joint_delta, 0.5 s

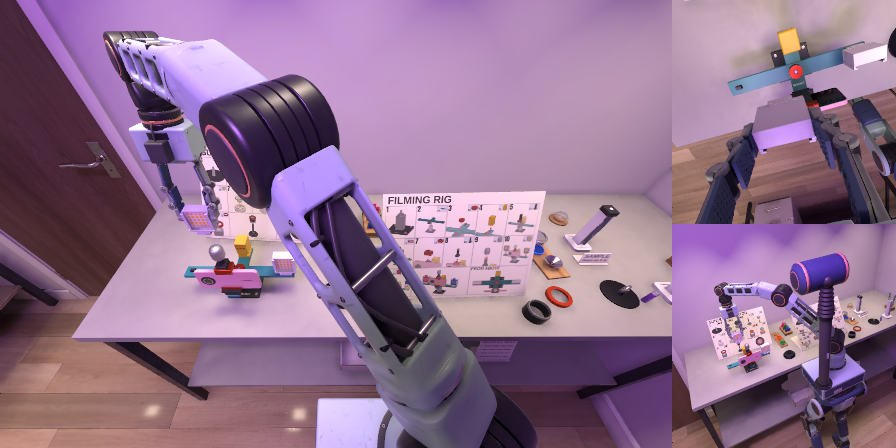R joints -46 42 -3 53 8 92 45, 421 435 305, -16 0 -99, -2 -100 1, 57. Torso joints 407. Base. Head 0 46. Camera 1 136 695, 70 0 -72, 0 -100 0

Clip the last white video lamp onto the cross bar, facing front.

R477644509400501446520491 B500500500
